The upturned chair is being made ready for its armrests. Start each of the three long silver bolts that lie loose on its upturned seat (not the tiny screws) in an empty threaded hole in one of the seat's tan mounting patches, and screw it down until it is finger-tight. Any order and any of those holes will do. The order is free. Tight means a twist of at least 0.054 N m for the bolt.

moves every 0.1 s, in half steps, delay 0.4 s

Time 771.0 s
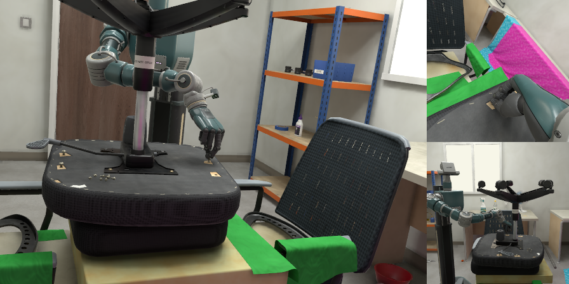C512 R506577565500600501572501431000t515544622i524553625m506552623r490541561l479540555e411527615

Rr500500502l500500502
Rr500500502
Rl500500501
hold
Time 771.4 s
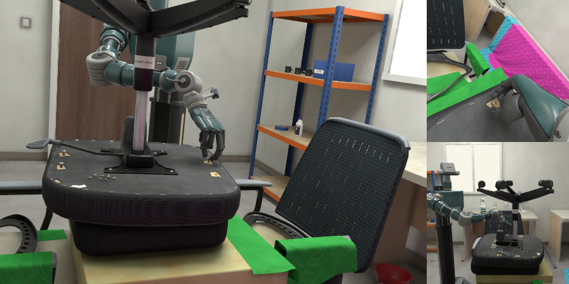C512 R506577565500600501572501431021t515529624i524564626m506565626r490541564l478540558e411527615

Rl501499500
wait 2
R499494502500492500500
R500488500498482499500
R498486499498476499500
R497488501498478499500
R499492502498486499500
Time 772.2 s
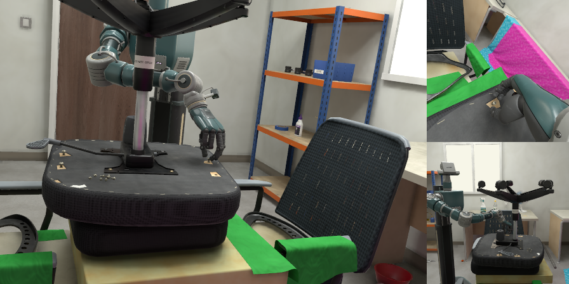C512 R506577565500600501572501431022t515528624i523565625m506565626r490540566l479539559e411527615

hold
R501498503500498500500
hold
hold
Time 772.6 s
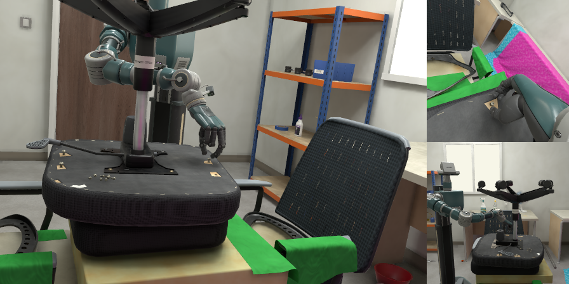C512 R506575565500600500582500443022t515528624i523565625m506565626r490540566l479539559e410526615

hold
Rt500496501i500506501m500496497
Rt500484503i498519503m499485485
Rt500470501i496532501m499479468
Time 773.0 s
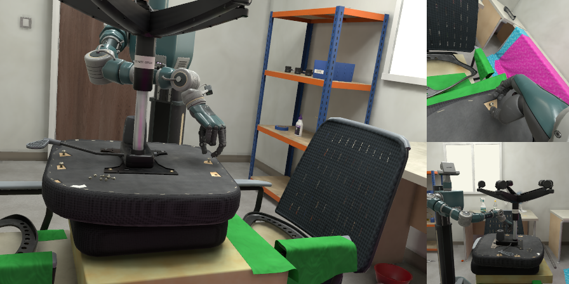C512 R506574565500600500583500444022t515528624i523565625m506565625r490540566l479539559e410526615

Rt500466498i496533497m500484457
Rt500474496i494522495
Ri495509497m501499485
Rm500500495
Rm500501496
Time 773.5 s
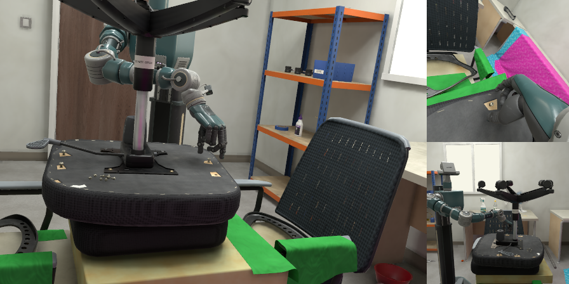C512 R506574565500600500583500444053t515502626i520596627m505543593r490540566l479539559e410526615

hold
Rt500510501i500494501
Rt500516502i500489502
Rt500516501i500488501
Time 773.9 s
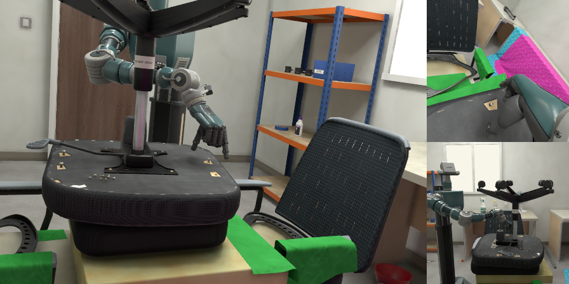C512 R506574565500600500583500444071t515488623i515605624m506543576r490540566l479539559e410526615

Rt500512500i500488500
Rt500511500i500489500
Rt500513500i500489500
Rt500513500i500488500
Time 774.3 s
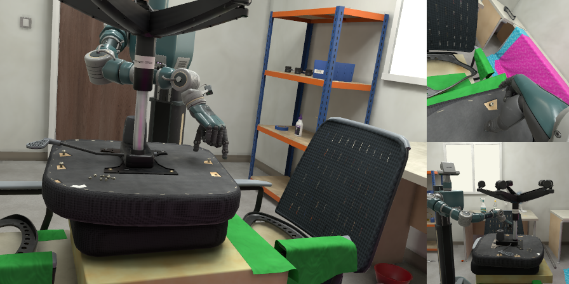C512 R506574565500600500583500444053t515502625i515595626m506544574r490540566l479539559e410526615

Rt500510500i500489500
Rt500509500i500488500
Rt500508500i500488500
Rt500504500i499494500
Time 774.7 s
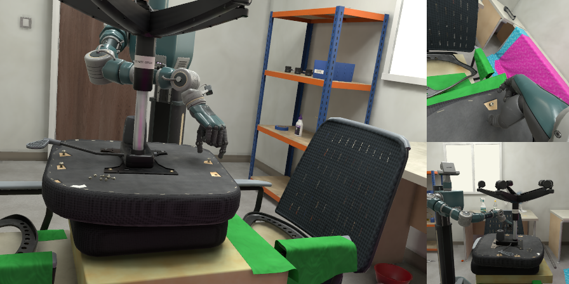C512 R506574565500600500583500444028t515518625i515578626m506544574r490540566l479539559e410526615

Rt500503500i499495500
Rt500503499i500495499
Rt501512497i502486496m500500498r500500498l500501498
Rt500502499i500497499m500500499r500499500l500501500
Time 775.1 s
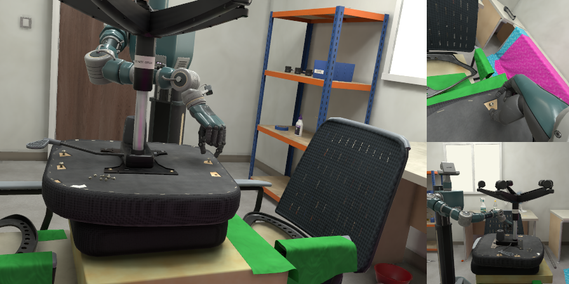C512 R506574565500600500583500444014t515526625i515567626m506544574r490540566l479539559e410526615

Rt500499501i500504501m500500501r500500501l500500501
Ri499508502m500500501r500500501
hold
hold
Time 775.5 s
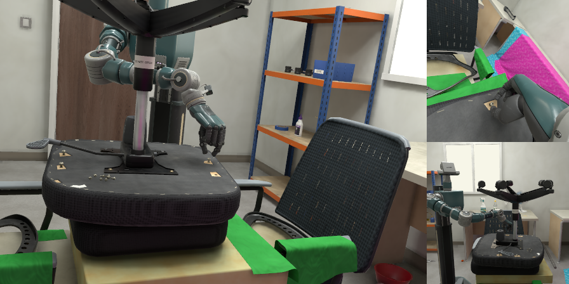C512 R506574565500600500583500444002t515533623i516557623m506544573r490540565l479540558e410526615

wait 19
R499510502
R499518502
R498520499
R498514499
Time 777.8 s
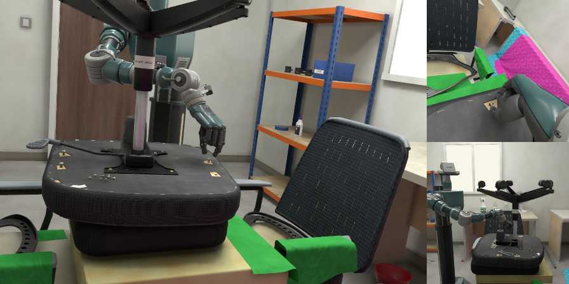C512 R506574565500600500583500444010t515529625i515565625m506544574r490540566l479539560e410526615

R499508502
R501504503
R499502502
hold
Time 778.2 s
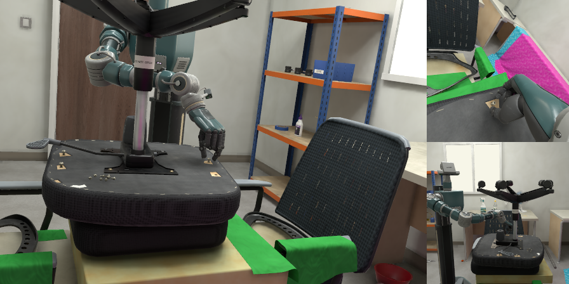C512 R506578565500600500583500444010t515529625i515565625m506544574r490540566l479539560e411527615

hold
hold
Rt500504500i500498500
Rt500506500i500495500
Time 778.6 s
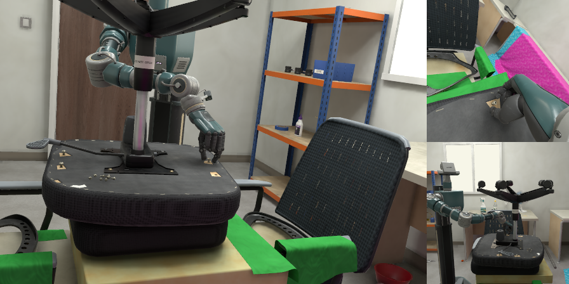C512 R506579565500600500583500444010t515529625i515565625m506544574r490540566l479539560e411528616

Rt500506500
Rt500506500i500495500
Rt500505500i501495500
Rt500501499i501495500
Rt500502499i500497500
Rt501509497i501493497m500500499r500500499l500500499
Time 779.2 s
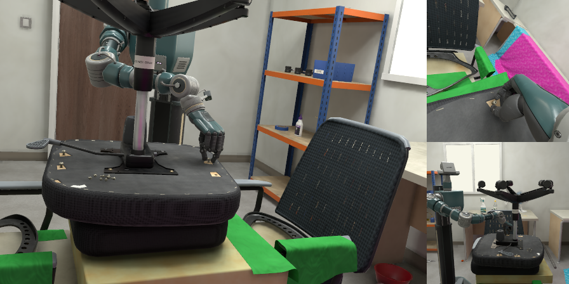C512 R506579565500600500583500444003t515534625i516560625m506544574r490540566l479539560e411528616

Rt501515495i502488495m500500497r500500497l501500497
Rt502520493i503484493
Rt502518494m500500497r500500497l501501497
R502498505t503515495i502486495m500500497r500500497l501500497
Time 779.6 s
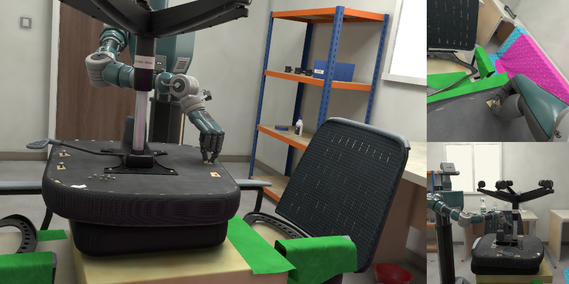C512 R506579565500600500583500444000t515536624i516557625m506544574r490540566l478539559e411528616

Rt505516495i503485494m500500497
R502498505m500500497r500500497l500500498
Rm500500497r500500497l500500498
Rm500500497l500500498
hold
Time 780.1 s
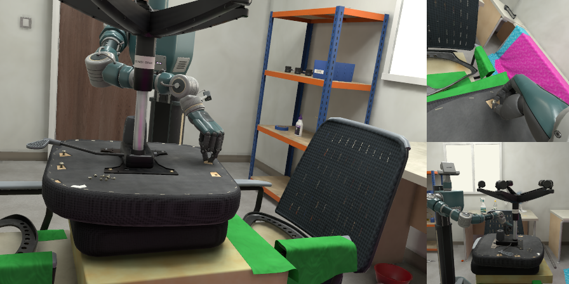C512 R505579564500600500583500444000t513539624i516556625m506544570r490540562l479539555e411528616

Rm500500497r500501498l500501498
hold
hold
Rt505515494i501484493m500501499r499501499l500501499
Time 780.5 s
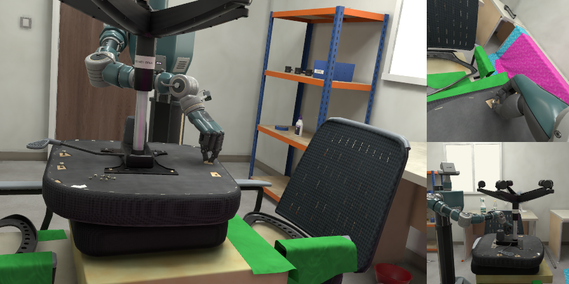C512 R505579564500600500583500444000t514539624i517557625m506544566r490540558l479539553e411528616

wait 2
Rt502509497i502492497m500499502r500499501l500499501
Rt499496500i501504500m500499503r501499503l500499502
Rt498496500i502505500m500499503l501499503
Rt496498500i505502500m500500503r500500503
Rt493502500i507498500l501500502
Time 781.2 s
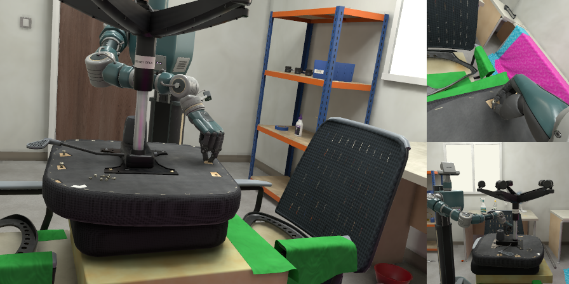C512 R505579564500600500583500444000t514538624i516557625m506544564r490540557l478541551e411528616

Rt492505500i507495500m500500502r500500502
Rt495506500i504495500
R499498502t502508500i499492499m500500501l500500501
Rt511512498i496488496m500500501r500500501
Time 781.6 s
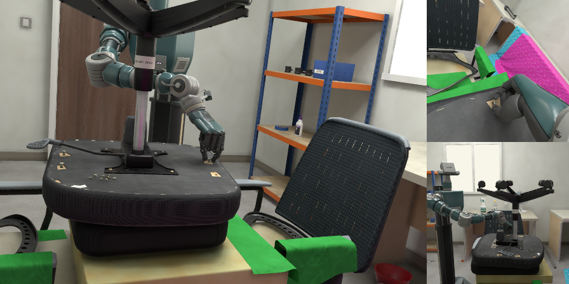C512 R506579565500600500583500444000t508536624i523559625m506544568r490540560l479540554e411528616

Rt514514497i495485495
Rt516508499i496491497m500500501
Rt515508498r500499501
Rt514510497i497489495l500499501
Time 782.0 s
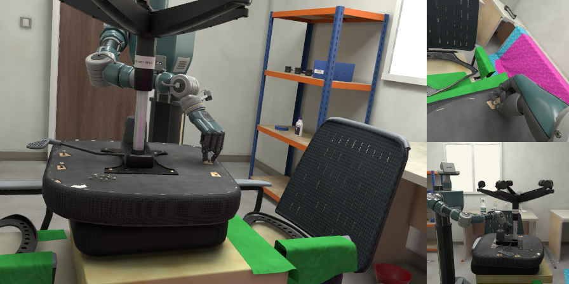C512 R506579565500600500583500444000t506542624i524553625m506544569r491540561l479540555e411528616

R500500506t513512495i498487494
Rt512513494i498486493m500500501
Rt510513494i500485493
hold
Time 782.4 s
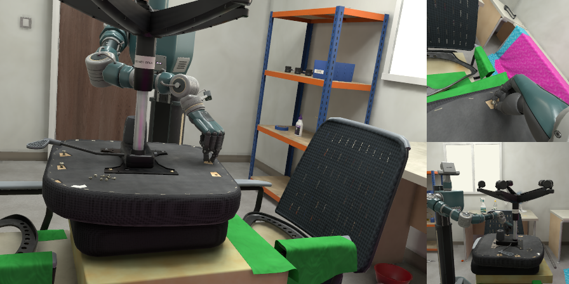C512 R506579564500600500583500444000t509542625i521556626m506544570r491539563l479540556e411528615

Rt508511495
hold
Rt502492502i499503501
Rt502489502i499506501
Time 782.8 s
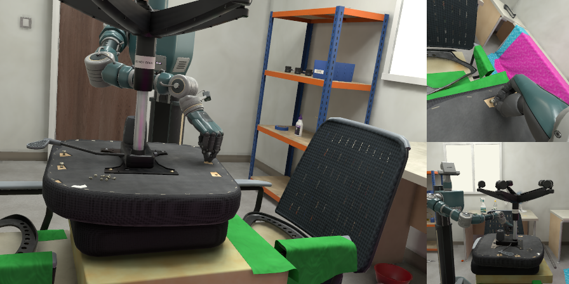C512 R505579563500600499582500443000t513546623i516554625m506544570r491539563l478539556e411528615

Ri499506500
Rt500494501i502504500
Rt494500500i506500500
R500500500t491504500i509497500
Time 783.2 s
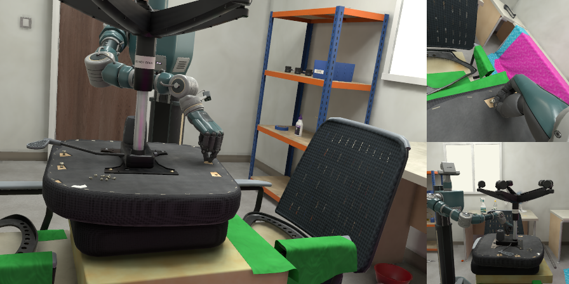C512 R505579564500600499583500444000t512540624i516557625m506544571r491539563l478539556e411528615

Rt491506500i508494500
Rt498508499i503493499
Rt507512498i497489497
Rt514514497i494486495
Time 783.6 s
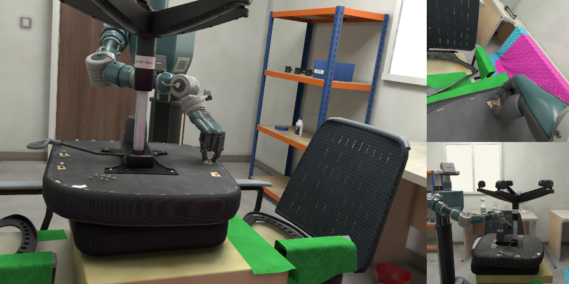C512 R506579565500600500583500444001t508535625i522559625m506544571r491539563l478539556e411528616

Rt516508499i495490497
R498498504i497491497
Rt514509497
Rt512511496i499488495r500500501
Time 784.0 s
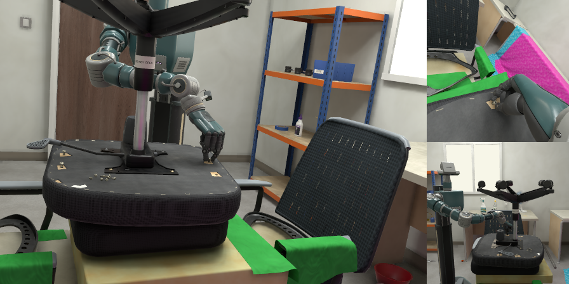C512 R506579565500600500583500444000t507543624i523553625m506544571r491539563l478539556e411528616

R502500510t511511495i499486494
Rt509512494i499485493
R504498510t509512494i500485493
Rt508512494i500485493
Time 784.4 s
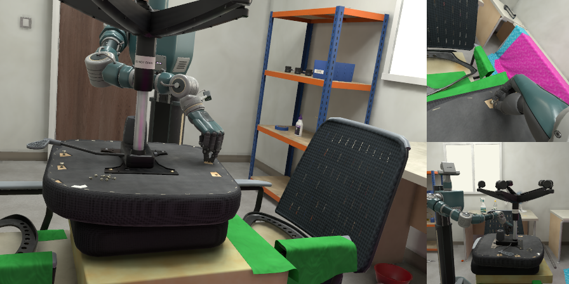C512 R505579564500600499582500443000t513544624i520555626m506544571r491539563l478539556e411528615

hold
Rt504507497i501485493
Rt505500500i501492496
Rt505489503i499503500
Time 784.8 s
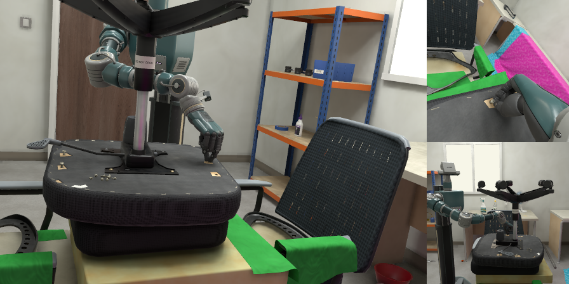C512 R505579563500600499583500444000t513550621i519554625m506544571r491539564l478539556e411528615

R501498509t505485503i498507500
Rt505485504
Rt504488504
hold
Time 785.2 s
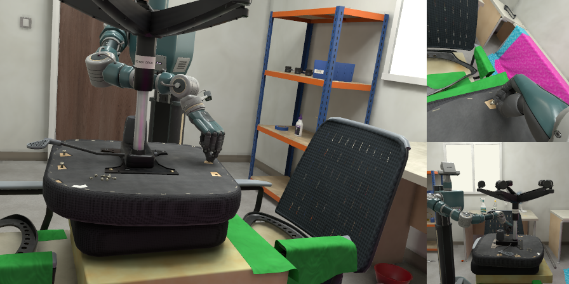C512 R506579564500600499583500444000t510548620i517555625m506544571r491539564l478539556e411528615

Rt500499500i501500500
Ri500499500
R499500502t501499500m500500502r500501501l500500501
Rl500500502
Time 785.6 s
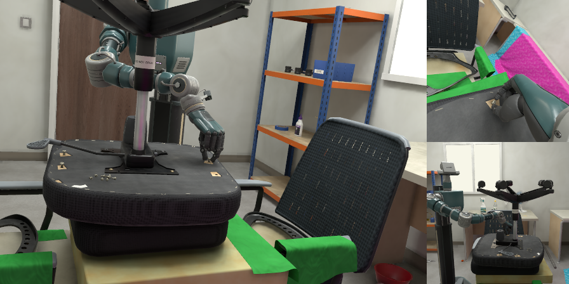C512 R506579565500600500583500444004t514534624i516561625m506544571r491539564l478539556e411528616

Rm500500502r499500502
Rm500500502r499500502l501500502
R502498505
hold
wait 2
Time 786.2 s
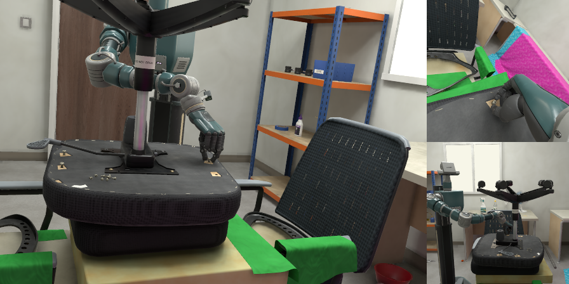C512 R506579565500600500583500444004t515533624i516560625m506544573r490540566l478539559e411528616

Rt500504500i499498501
Rt500505500
Rt500503500i500496500
Rt501499500i501494500
Rt501502500i501495500
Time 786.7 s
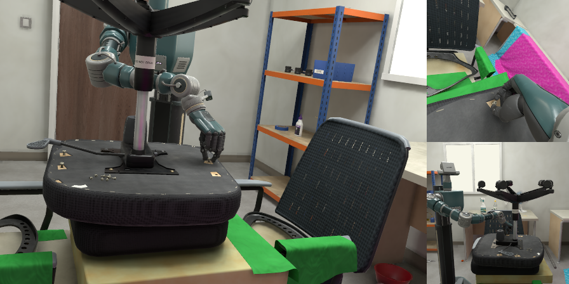C512 R506579565500600500583500444003t515534624i516560625m506544574r490540566l479539559e411528616

Rt501509497i501492497m500500499r500501499
R498500504t501517494i502487494m500500497r500500497l500500498
Rt502520493i503484493
Ri503484493m500500497r500500497l501500497
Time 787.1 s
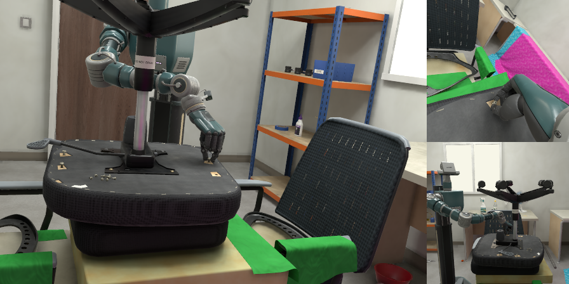C512 R506579565500600500583500444002t515534625i516557627m506544574r490540566l479539559e411528616

Rt501514496i502487495m500500497r500500497
Rt500509497i501491497m500500497r500500497l501501497
Rt500511496i501490496m500500497r500500497
Rt501513495i502488495m500500497r500500497l500500498
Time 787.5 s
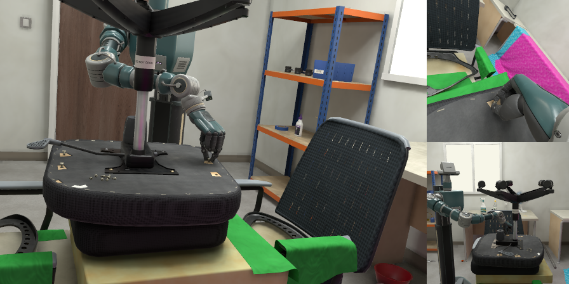C512 R506579565500600500583500444000t515537624i517556625m507544571r490540563l479539557e411528616

Rt501515495i502486495m500500497r500501497l500500498
Rt501517494i503485494m500500497l500500498
Ri503484494m500500497r500501498l500501498
Rr500501498
Rm500501498l500501499
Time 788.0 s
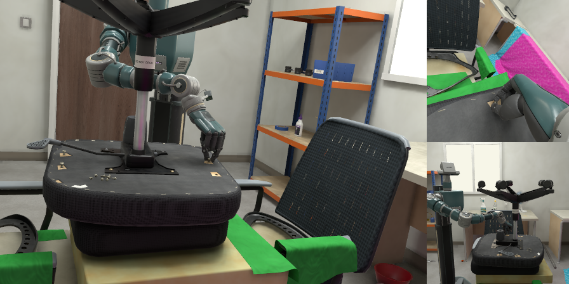C512 R506579566500600500583500444000t515537624i516556625m507544566r490540559l479540553e411528616

hold
Rr499502499l500501499
hold
hold
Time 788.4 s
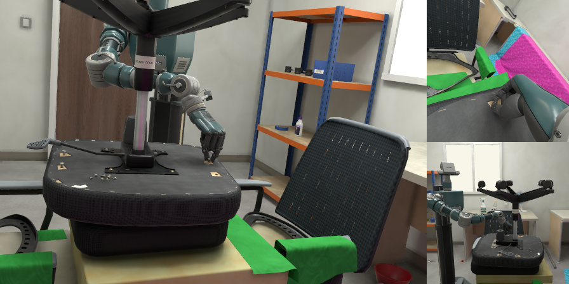C512 R506579566500600500583500444000t515537624i517555625m507545563r490541557l478541551e411528616

hold
Rt502513495i501487495m500500501r500500501l500500501
Rt500499499i501501499m500500502r500499502
Rt499495500i501505500m500500503l500499502
Rt496497500i504503500r500499502l501499502
Rt492500500i506500500m500500502r500500502
Rt491504500i508496500m500499502r500500502l501500502
Rt493505500i507495500
Rt500507500i501493499m500500502r500500501
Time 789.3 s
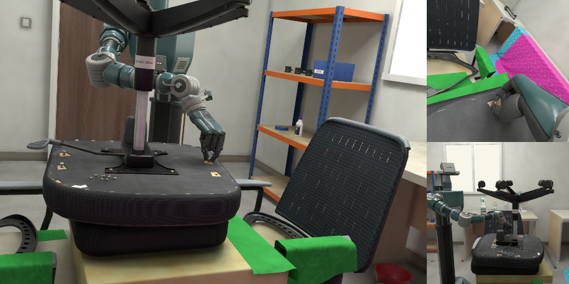C512 R506579565500600500583500444003t515534624i518558625m507545565r490542558l478541552e411528616

Rt508511499i495489497r500500501
Rt513514497i493485495l500500501
Rt516509498i496490497
Rt514510497i497491496r500500501
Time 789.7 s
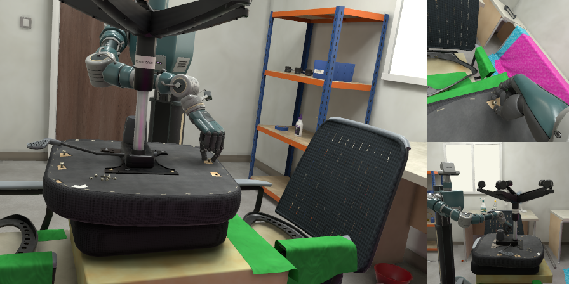C512 R506579565500600500583500444000t506538624i527554625m507544567r490542560l478541554e411528616

Rt513512496m500500501
Rt505512495i498492495
Rt503512495i499490495
Rt502514494i499489495
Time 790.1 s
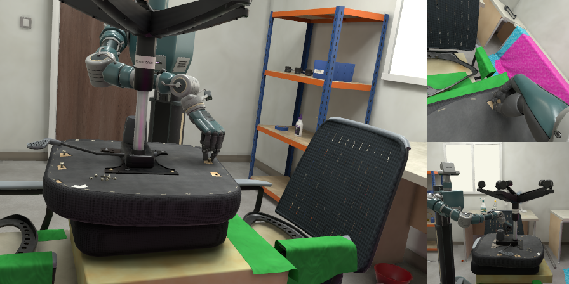C512 R506579566500600500583500444000t514538626i522550625m507545568r490542561l478541555e411528616

Rt502515493i499487494
Rt502516493
Rt502516493
Rt497497500i497505501
Rt498494500i497508501
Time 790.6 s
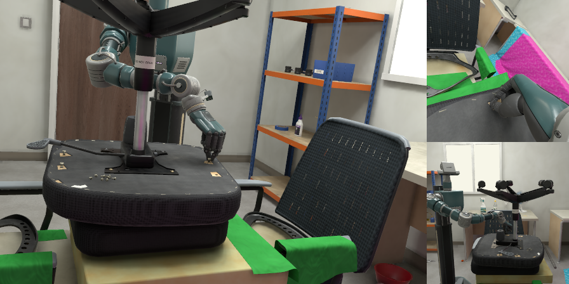C512 R506579566500600500583500444000t521540624i520550625m507545569r490542561l478541555e411528616

Rt499493500i497509501
Rt497494500i500505500
Rt493498500i505501500
Rt489502500i509497500
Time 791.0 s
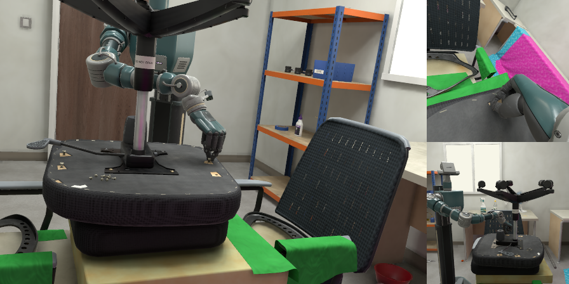C512 R507579566500600500583500444000t519539624i518552625m507545569r490542561l478541555e411528616

Rt489506500i509495500
Rt495507500i505494500
Rt504510499i499490498
Rt512513497i495485495
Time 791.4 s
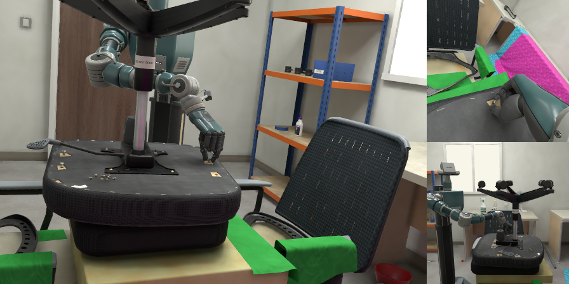C512 R506579565500600500583500444004t512533624i521559626m507545569r490542561l478541555e411528616

Rt514515496i494485494
Rt514509498i495491496
hold
Rt509510497i499499500
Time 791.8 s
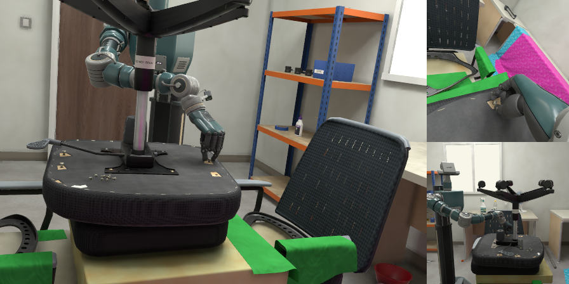C512 R506579565500600500583500444000t508540624i525551625m507545569r490542561l478541555e411528616

Rt510511496i500499499
Rt510513495i500498498
Ri499497498
Rt510515494i499496497
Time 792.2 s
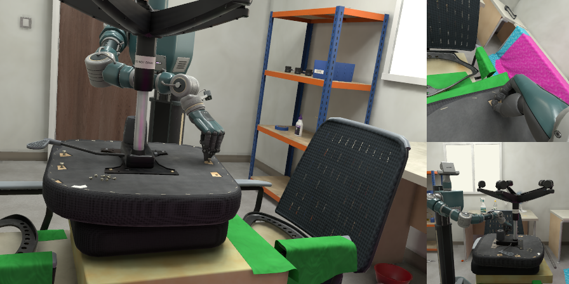C512 R506579566500600500583500444000t514540625i520544622m507545569r490542561l478541555e411528616

Ri499495498
Ri500496498
Rt500498500i501512504
Rt499495500i502515504
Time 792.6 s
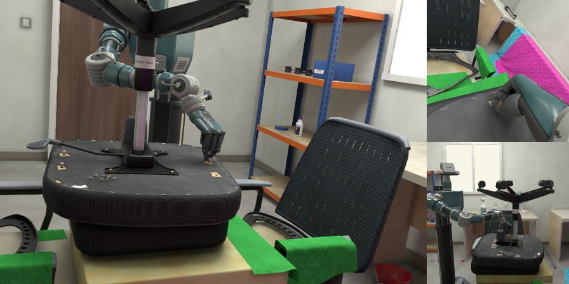C512 R506579566500600500583500444000t512539625i519544622m507545569r490542561l478541555e411528616

hold
R500500496t498498500i504512504
Rt495501500i505509504
Rt494504500i505499501
Rt496505500i503496500
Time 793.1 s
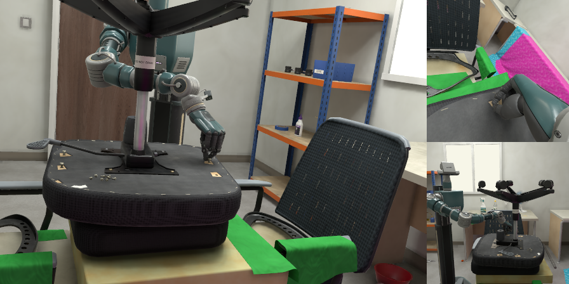C512 R506579566500600500583500444000t511536624i520546622m507545569r490542561l478541555e411528616

Rt503507499i499493498
Rt510512498i495488496
Rt514514496i494485494
R501498503t515509498i496491497
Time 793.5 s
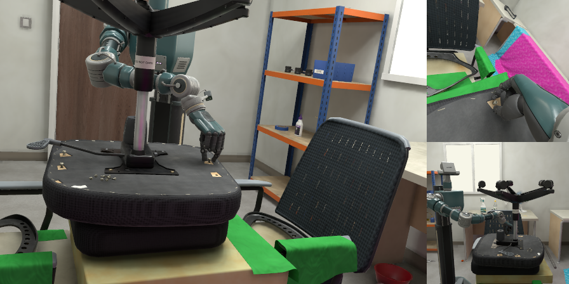C512 R506579565500600500583500444000t506537624i526556626m507545569r490542561l478541555e411528616

hold
hold
Rt510510497i499499499
Rt510511496i499498498
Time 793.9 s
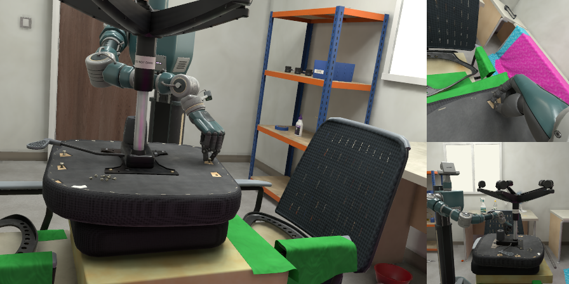C512 R506579565500600500583500444000t510541624i522544623m507545569r490542561l478541555e411528616

Rt511512495
hold
R503498499t512513495
hold
